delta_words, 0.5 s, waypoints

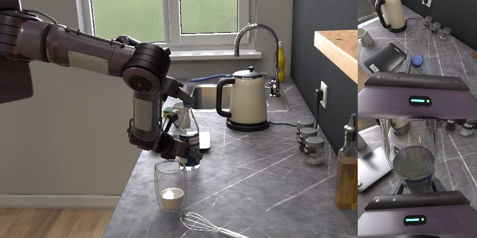R 15 570 1331, 62 52 58, 69 0 -73, 65. L 8 383 1326, 67 59 44, 56 -1 -83, 30. Camera 621, -1 32 95, 100 4 0

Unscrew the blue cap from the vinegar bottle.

R left 1 tipaway 0 close 10 L down 1 tipaway 1 open 19
